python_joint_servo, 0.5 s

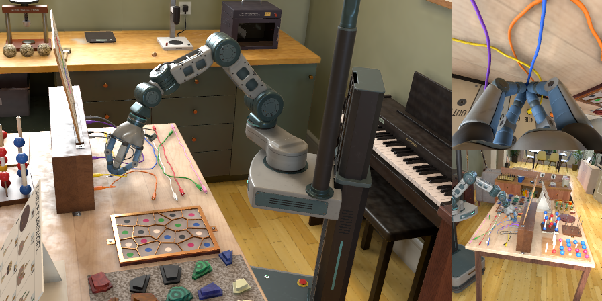R joints 49 -82 33 92 -11 27 -59, 598 215 54, 29 39 -87, -20 92 34, 4, tips 0 -14 157, 15 0 157, 0 9 160, -10 0 160. Torso joints 553. Base. Camera 37 1670 925, 12 -88 -45, -98 -17 7
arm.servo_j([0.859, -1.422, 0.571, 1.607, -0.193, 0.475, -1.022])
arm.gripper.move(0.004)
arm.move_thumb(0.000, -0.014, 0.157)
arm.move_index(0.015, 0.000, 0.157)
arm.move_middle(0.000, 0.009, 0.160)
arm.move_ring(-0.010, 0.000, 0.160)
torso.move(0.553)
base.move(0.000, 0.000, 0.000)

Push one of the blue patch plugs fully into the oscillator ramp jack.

arm.servo_j([0.887, -1.404, 0.546, 1.631, -0.417, 0.553, -1.282])
arm.gripper.move(0.000)
arm.move_thumb(0.000, -0.011, 0.155)
arm.move_index(0.008, 0.000, 0.154)
arm.move_middle(0.000, -0.004, 0.153)
arm.move_ring(0.002, 0.000, 0.153)
